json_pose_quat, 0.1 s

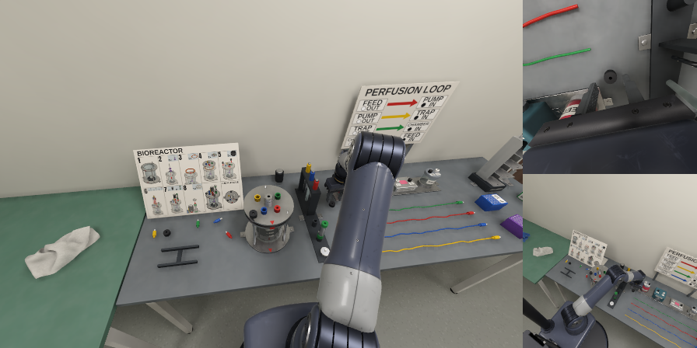R 569 -247 52, -1 0 -100, -9 100 0, 46. Base. Head -7 44. Camera 24 143 763, 72 -8 -69, -11 -99 0
{"arm": {"position": [0.569, -0.247, 0.052], "rotation": [0.004, 0.047, -0.999, -0.002], "gripper": 0.046}, "base": [0.000, 0.000, 0.000], "head": [-0.115, 0.760]}

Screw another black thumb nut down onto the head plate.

{"arm": {"position": [0.569, -0.247, 0.047], "rotation": [0.002, 0.047, -0.999, -0.002]}}
